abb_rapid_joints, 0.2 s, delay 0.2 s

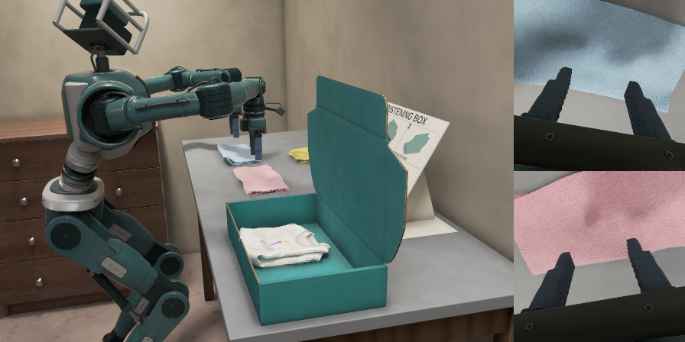R joints 100 34 -97 98 -82 88 -117, 466 -129 92, -1 0 -100, 0 -100 0, 58. L joints 92 47 -86 104 93 -94 57, 457 201 92, 0 0 -100, 0 -100 0, 58. Torso joints 271. Base. Camera 152 -1611 497, 20 94 -29, 97 -22 -4
T_ROB_R: MoveAbsJ [99.7,34.1,-96.7,97.9,-82.0,88.1,-116.6], vmax, fine, tool0;
T_ROB_R: g_MoveTo 57.7;
T_ROB_L: MoveAbsJ [92.0,46.7,-86.4,103.5,92.6,-94.4,57.1], vmax, fine, tool0;
T_ROB_L: g_MoveTo 58.1;
Set_torso [271.3];
Set_base [0.0,0.0,0.0];

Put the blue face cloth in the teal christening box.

T_ROB_R: MoveAbsJ [94.9,33.7,-98.9,97.0,-86.6,83.7,-117.0], vmax, fine, tool0;
T_ROB_L: MoveAbsJ [86.9,46.5,-88.4,102.9,87.7,-89.6,56.4], vmax, fine, tool0;
Set_base [0.0,-0.1,0.0];
